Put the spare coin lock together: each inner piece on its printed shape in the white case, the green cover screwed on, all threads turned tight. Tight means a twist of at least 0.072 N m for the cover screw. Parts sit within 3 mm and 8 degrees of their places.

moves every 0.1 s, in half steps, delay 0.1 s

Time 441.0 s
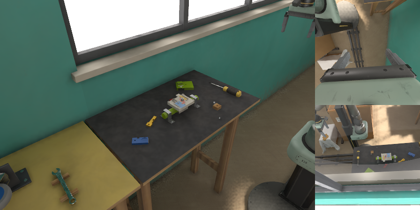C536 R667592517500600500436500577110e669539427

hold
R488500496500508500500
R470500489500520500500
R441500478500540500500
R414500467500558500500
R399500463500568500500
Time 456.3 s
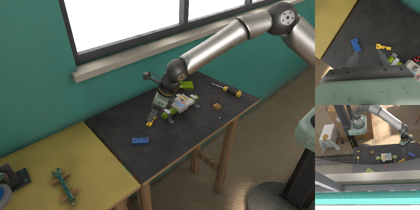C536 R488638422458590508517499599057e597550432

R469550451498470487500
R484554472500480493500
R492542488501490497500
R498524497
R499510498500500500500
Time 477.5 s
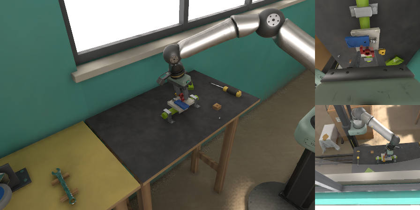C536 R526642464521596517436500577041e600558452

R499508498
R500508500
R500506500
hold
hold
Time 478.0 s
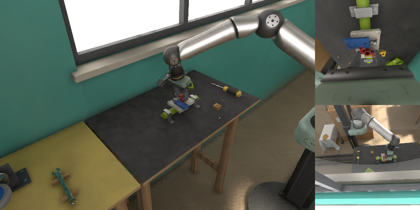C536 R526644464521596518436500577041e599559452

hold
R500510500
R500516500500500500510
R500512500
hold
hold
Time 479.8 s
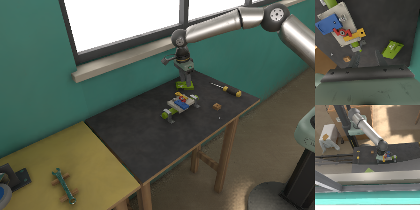C536 R533638488514599506462500592046e609557463

R526500594496532512500
R524504595497532514500
R523512586499530513500
R518532565500526510500e519522535
R509548542500518507500
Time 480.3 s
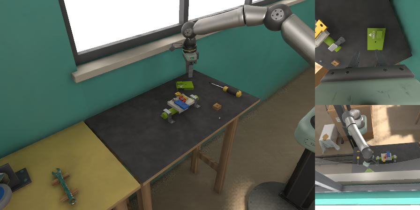C536 R539640513503600501491500600046e617559473

R504544519501510504500
R502528506
R500514500
hold
hold
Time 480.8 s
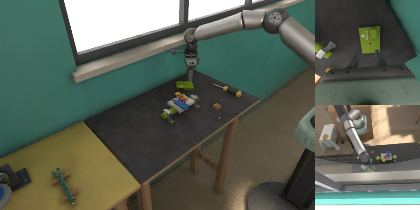C536 R540648517500600500497500600046e618564478

hold
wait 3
R500512500498500501500
R501526502
R503538501
R502544499
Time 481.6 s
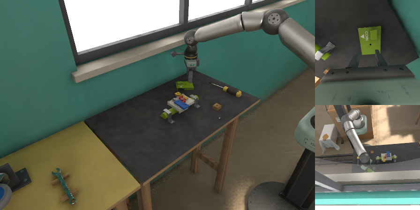C536 R540652517500600500497500600046e618565478

R500538500
R500524500
R500510500
hold
hold
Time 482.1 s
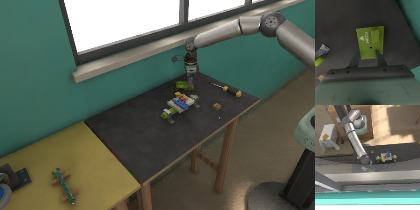C536 R541659517500600500497500600046e617568479

R500498500500500500460
R500500500500500500460
R500500500500500500463
hold
hold
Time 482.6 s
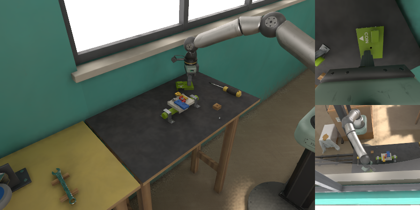C536 R541659517500600500497500600000e617568479

hold
R500484500
R497464499
R492444498
R484436494500500500540
R480456485500500500540
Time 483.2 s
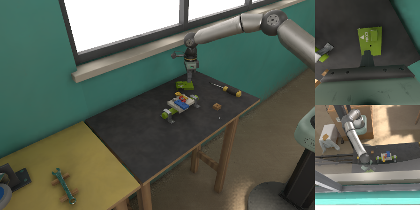C536 R540651517500600500497500600000e617565478

R479486480500500500530
R477502499
R475508520
R471510532
R471508532
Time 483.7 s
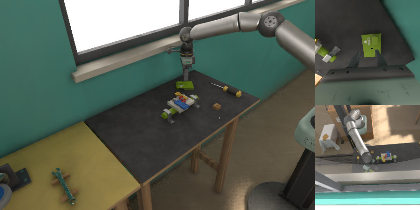C536 R534646516500600500497500600046e612568476

R479506529
R485506520
R492504510
hold
hold
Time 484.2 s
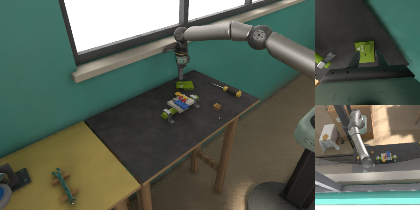C536 R528648522500600500497500600046e605580475

hold
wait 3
R498512501
R498524501
R500538500
R501542502
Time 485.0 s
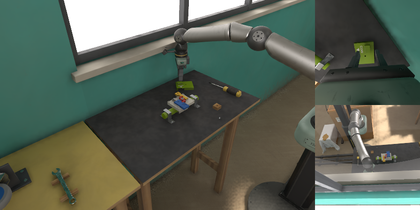C536 R528651522500600500497500600046e605581476

R501536502
R500524500e497514507
R499510498e499510506
Re501504504
R500500500502500499500
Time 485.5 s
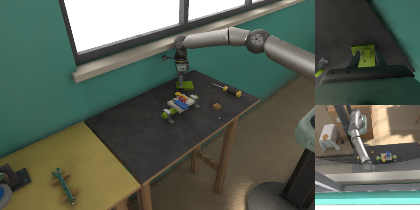C536 R528658523500600500497500600046e605584477

R502500499499500498460
R500500500500500500460
R500500500500500500460
R500500500500500500481
hold
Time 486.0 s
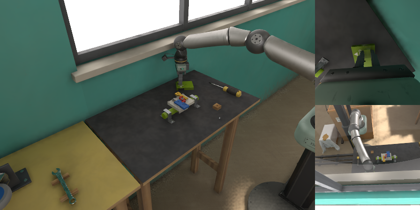C536 R528658523500600500497500600019e605585477

hold
R501484497
R500466490500498500500
R500450464500490500500
R499440438500482500500
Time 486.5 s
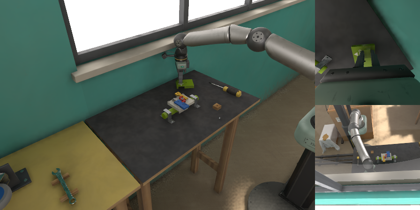C536 R528654521500600500495500600019e606582477

R498436423500478500500
R496442420500476500500
R490452415499474498500
R485462411499474498500
R478476408500474500500
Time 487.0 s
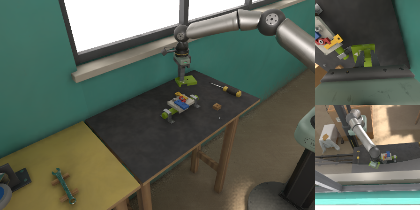C536 R527639499500600500473500596019e610563470

R473488407500474500500e490482475
R468496403500472500500
R466498404497472499500
R465498403498472501500
R468500408500474500500
